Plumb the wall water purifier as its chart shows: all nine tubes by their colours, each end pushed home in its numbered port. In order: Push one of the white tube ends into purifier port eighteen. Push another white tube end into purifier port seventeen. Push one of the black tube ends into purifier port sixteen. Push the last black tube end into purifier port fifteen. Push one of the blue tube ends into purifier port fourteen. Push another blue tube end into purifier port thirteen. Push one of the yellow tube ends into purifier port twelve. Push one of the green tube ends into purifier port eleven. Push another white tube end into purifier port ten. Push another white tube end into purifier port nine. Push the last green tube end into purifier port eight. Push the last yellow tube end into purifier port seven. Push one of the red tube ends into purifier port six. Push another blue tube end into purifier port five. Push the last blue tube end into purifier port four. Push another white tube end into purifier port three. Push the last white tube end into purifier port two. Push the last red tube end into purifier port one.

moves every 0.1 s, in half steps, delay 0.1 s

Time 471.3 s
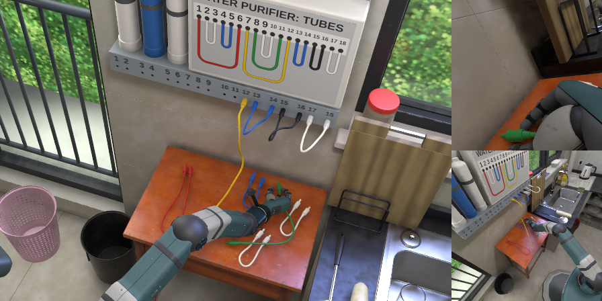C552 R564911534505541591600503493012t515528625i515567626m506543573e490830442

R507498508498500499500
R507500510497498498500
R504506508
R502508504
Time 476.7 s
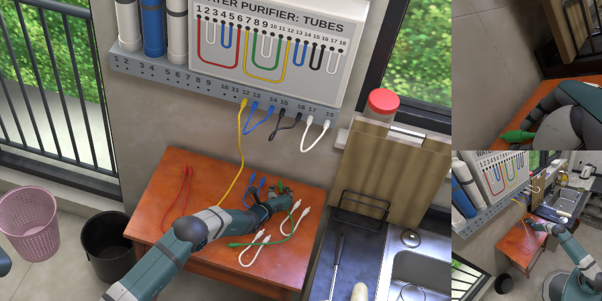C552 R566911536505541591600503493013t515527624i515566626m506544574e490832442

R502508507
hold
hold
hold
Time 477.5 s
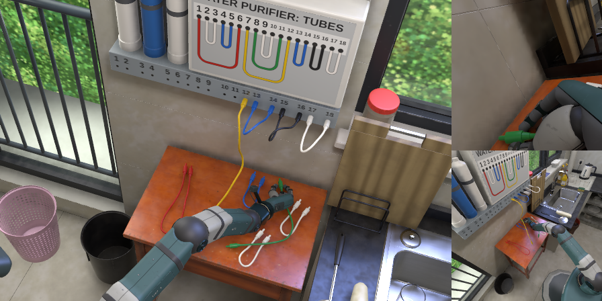C552 R567912537505542591600502493007t515531624i516562626m506544574e490834443

Rt500504500
Rt500502500
Rt500505498i501491498m500500499
Rt500510496i502485496m500500497
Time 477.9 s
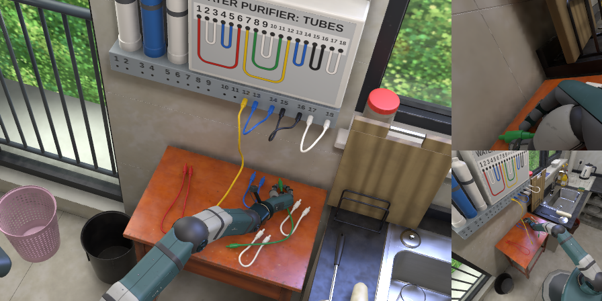C552 R567912537505542591600502493004t516534625i516562625m506544574e490834443

Rt501514494i503481494
Rt501514495m500500497
R500502500m500500497
R500496500
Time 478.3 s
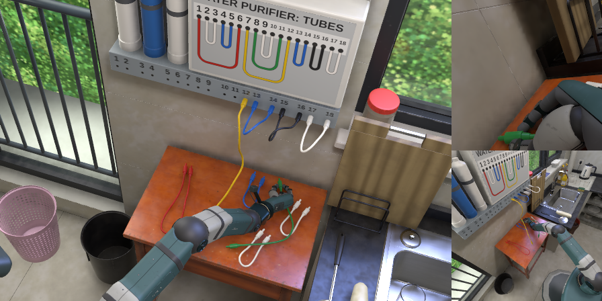C552 R567912538505542591600502493002t516534624i517559625m506544571e490834443

R500490500m501500497
R500480500502500501500t500512496i501487495m501500497
R500474500t500507498i500492498m500500497
R500476500t500506498i500493498m500500497
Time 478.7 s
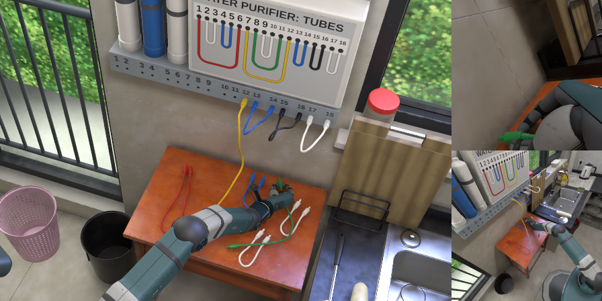C552 R567909538505541591600503493002t516534624i516558625m507544567e490832442

R500480500m500500497
R500486500
hold
hold
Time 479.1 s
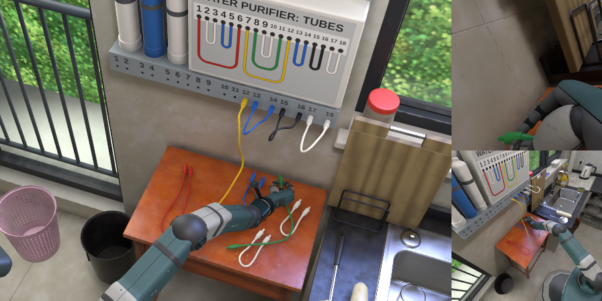C552 R567906538505541591600503493003t516533624i516559625m507544564e489829442

hold
hold
hold
hold
hold
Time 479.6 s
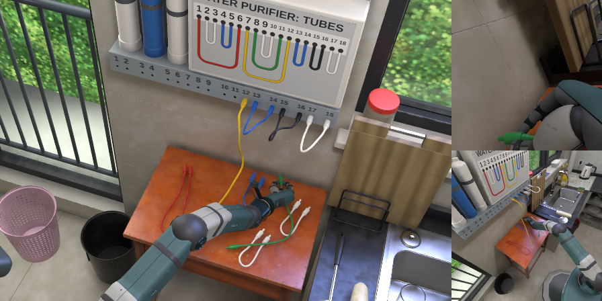C552 R567906538505541591600503493003t516533624i516559625m507544564e489829442

hold
hold
R498500499t500510497i501490497
R498498496i502490497m500501499
R498496493
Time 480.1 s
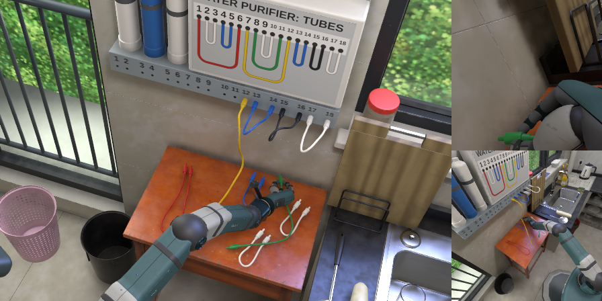C552 R567906538505541591600503493003t516533624i516558625m507544564e489829442

R496492489t501511497
R492488484501500498500
R490484477501500496500
R486480469499500494500
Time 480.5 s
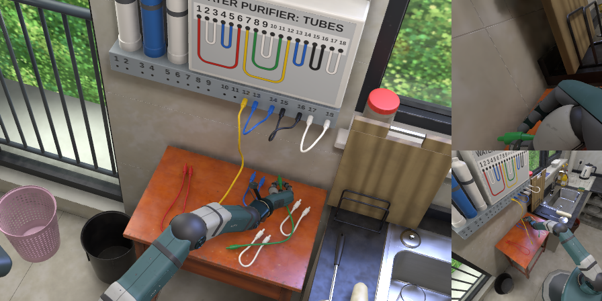C552 R566904535506541591600502493003t516533624i516558625m507545563e489826441

R482474461498500493500
R475468451497500490500
R469462444498498486500t501512496i501487495
R464454438498498483500t501515495i502485494
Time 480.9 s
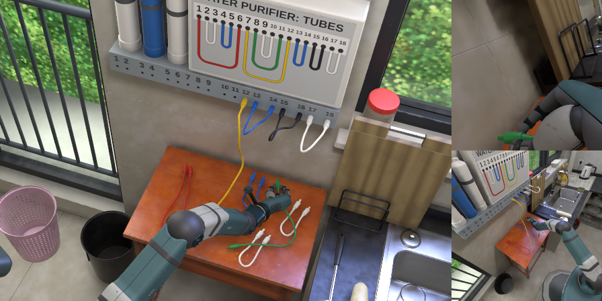C552 R562900527508542590600497493003t516534624i516558626m507545563e487818437

R458448433497498480500t502517494i503483493
R451442433495496476500t502519493i503481492
R445438433495496474500t503522492i504479491
R440434437494494468500i504478491
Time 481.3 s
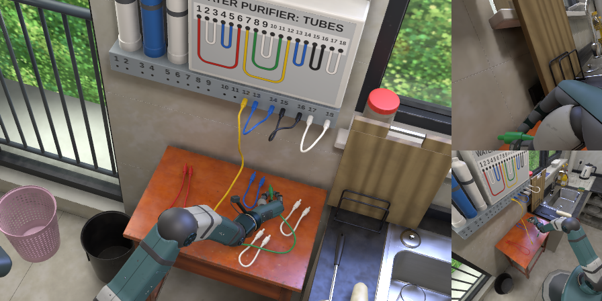C552 R554889514513543590598483494003t515534624i516558625m507545563e482804430

R435432443493494462500
R429430454491492456500t503522491
R425430463491492453500
R423430476491490448500
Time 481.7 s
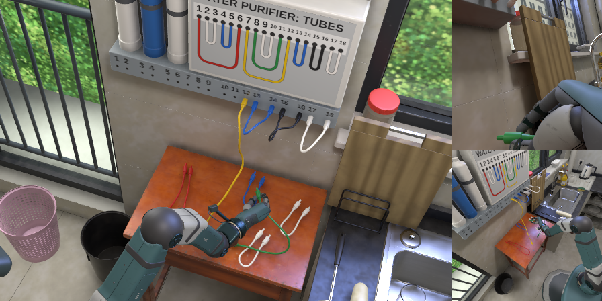C552 R541875501520544588591458500002t515534624i518557626m507545563e474792422

R420430487492490444500
R420430500493492440500
R420428510493492437500
R423428522494494435500
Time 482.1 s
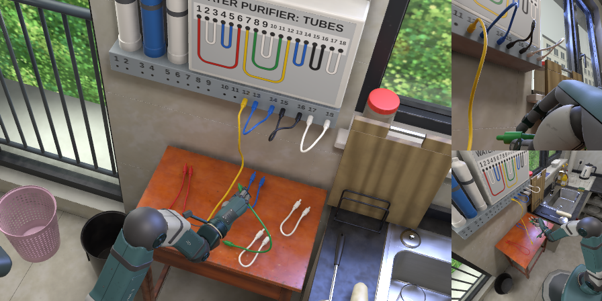C552 R526861497532540586568427508002t515535624i518558626m507545563e465785417

R429428531497498435500
R438428538500500434500
R448426546503504437500
R459426551505508441500t504522492i502478490
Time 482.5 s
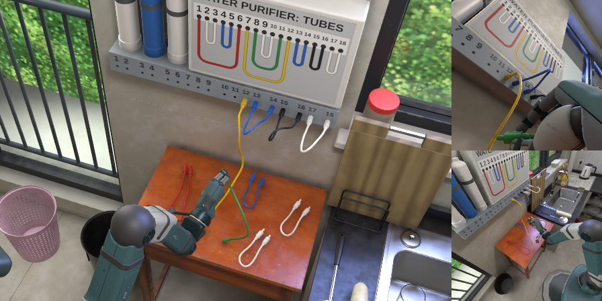C552 R513846502546526585529405513002t515535624i518558626m507545563e459782417

R469428554507512445500
R481430555507514450500
R489430554508516456500
R500434553508516463500t502521492i504481492
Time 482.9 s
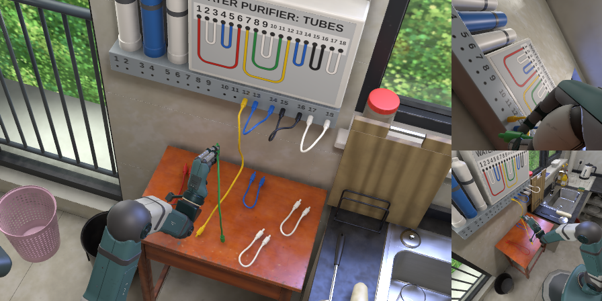C552 R508830513559503581492401510002t518534624i516557625m507545563e457784421

R507440550507516468500t500514495i502487495m500500499
R514446548507516475500t499516494i502485494
R517452543506514479500t500518494i501482493
R519460537505512484500t500520493i504481492
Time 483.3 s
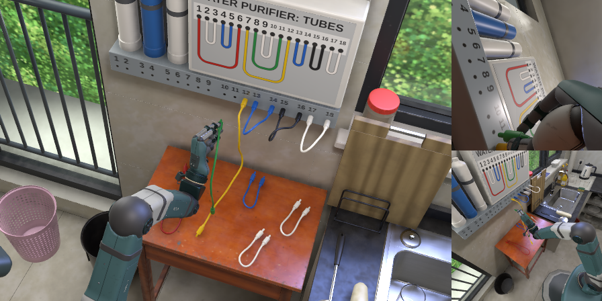C552 R510817523566485573469405508003t519534624i516558625m507545562e457786426

R519468532504508488500t500523491i504478490
R515476526503506492500t499519493i502481492
R513482520501504496500t499512496i499487495
R510488513500504497500t500510497i500490496
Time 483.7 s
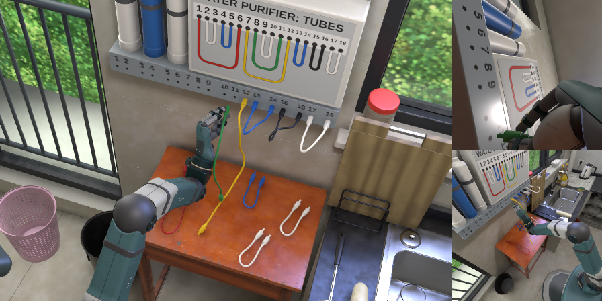C552 R514809529569476568461408507002t518534624i518558625m507545562e459789429

R507492508i502491497
R504496505
R502498504500500500500t499511497
hold
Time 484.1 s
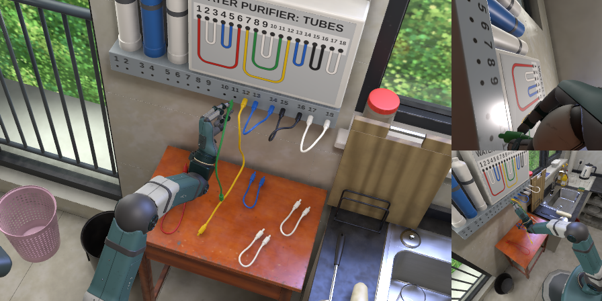C552 R516807531570475567460409508003t517533624i516558625m507545562e460790430

hold
hold
hold
hold
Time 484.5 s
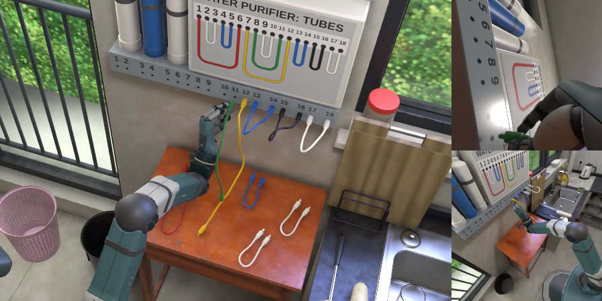C552 R516807531570475567460409508003t517533624i517558625m507545562e460790430

hold
hold
hold
hold
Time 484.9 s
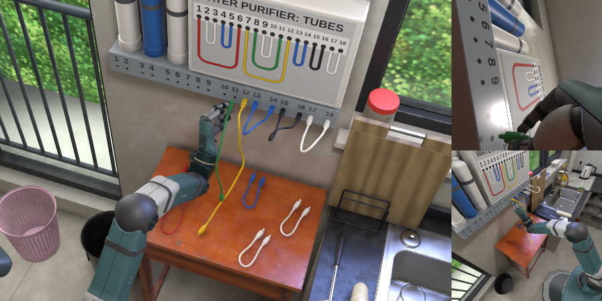C552 R516807531570475567460409508003t517533624i517558625m507545562e460790430

hold
hold
hold
hold
hold
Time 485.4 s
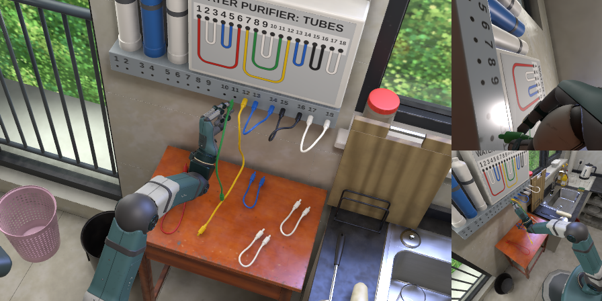C552 R516807531570475567460409508003t517533624i517558625m507545562e460790430

hold
hold
hold
hold
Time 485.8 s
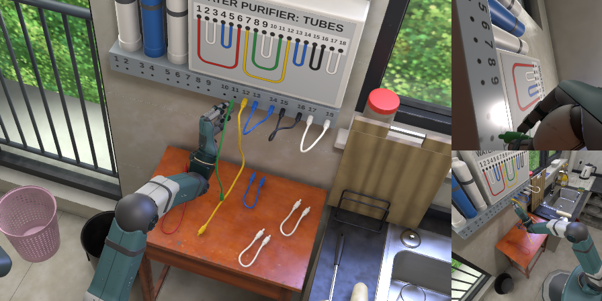C552 R516807531570475567460409508003t517533624i517558625m507545562e460790430

hold
hold
hold
hold
hold
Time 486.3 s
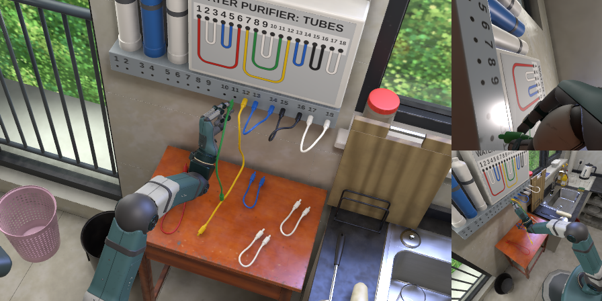C552 R516807531570475567460409508003t517533624i517558625m507545562e460790430

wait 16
R500500503
R502498504497502500500
R502498507494504498500
R502496507492506497500
